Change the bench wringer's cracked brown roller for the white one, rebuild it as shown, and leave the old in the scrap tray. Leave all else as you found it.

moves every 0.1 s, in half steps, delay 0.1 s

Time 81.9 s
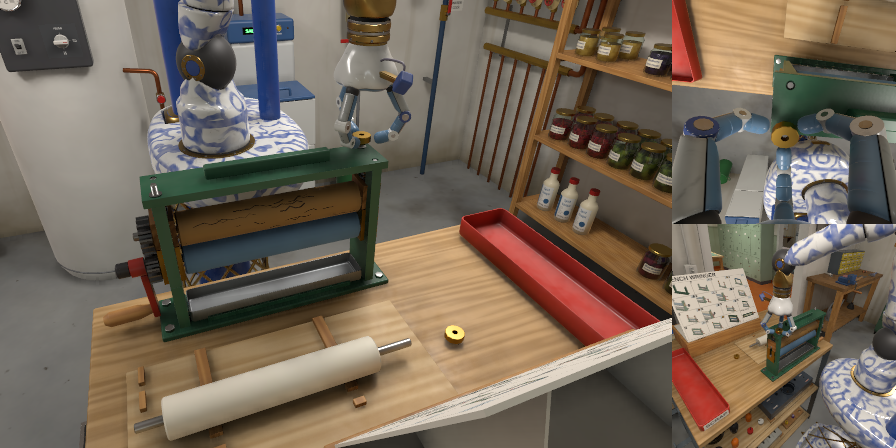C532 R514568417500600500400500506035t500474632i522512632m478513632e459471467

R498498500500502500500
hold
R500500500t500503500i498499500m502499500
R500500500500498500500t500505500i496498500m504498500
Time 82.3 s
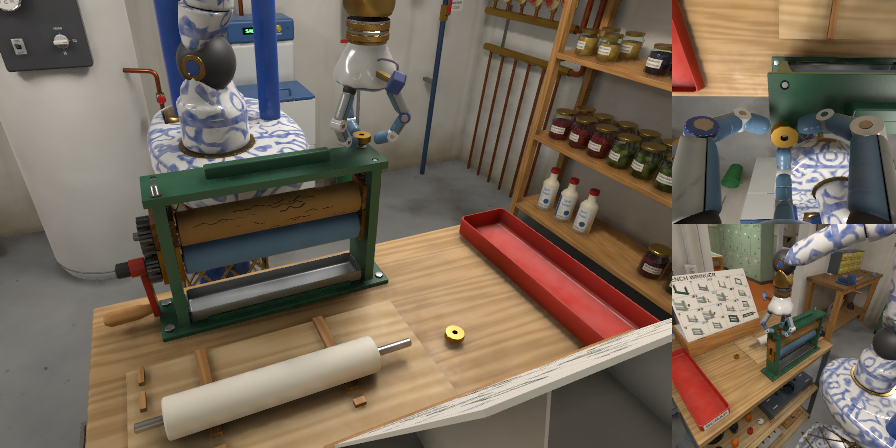C532 R513568417500600500401500511035t500474632i522512632m478513632e459471467

R500500500500496500500m504498500
R500500500500488500500t500504500i496498500m504498500
R500500500500476500500i499499500m504498500
R500498500500452500500t500498500m501499499
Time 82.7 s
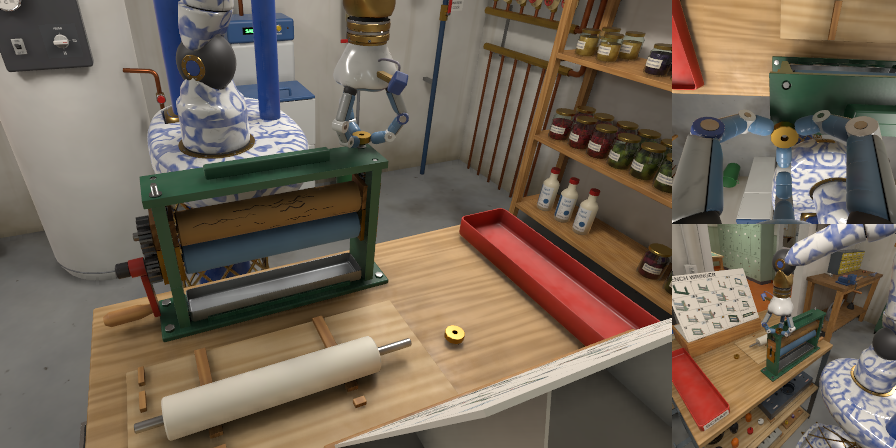C532 R513568417500600500400500504026t500479632i519511633m481511633e459471467

R500498500500430500500t500503497i493495495m507496495
R500500500500412500500t500508495i487492492m513493491
R500500500500402500500t500512493i483490487m518491487
R500498500500396500500i484490489
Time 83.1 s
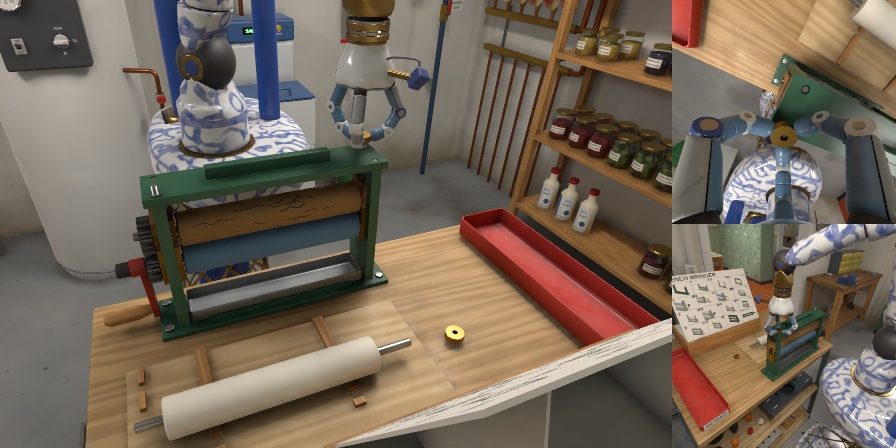C532 R513568417500600500413500451024t500480631i517510632m482509632e458471467

R500498500500396500500
R500498500500396500500m516492489
R502498500502394500500i485491489
R502498500502394500500
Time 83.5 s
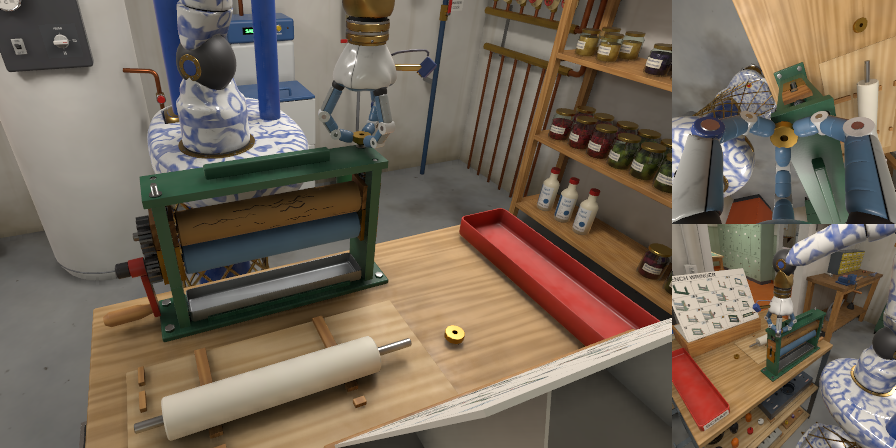C532 R513568417500600500474500404023t500481631i517510631m483509632e458471466

R500498500500396500500
R500498500500396500500
R500498500500396500500
R500498500500396500500
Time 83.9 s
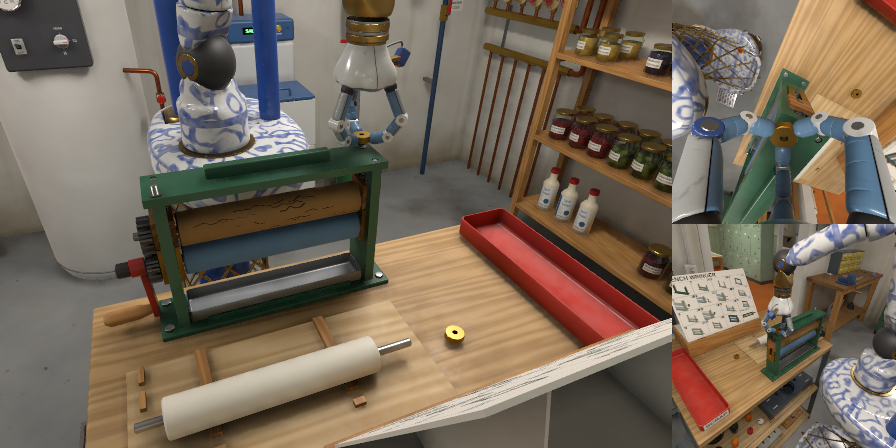C532 R513568417500600500550500414023t500480631i517510631m482509632e457471465

R500498500500396500500
R502498500500396500500
R502498500500396500500e503500503
R500498500500396500500
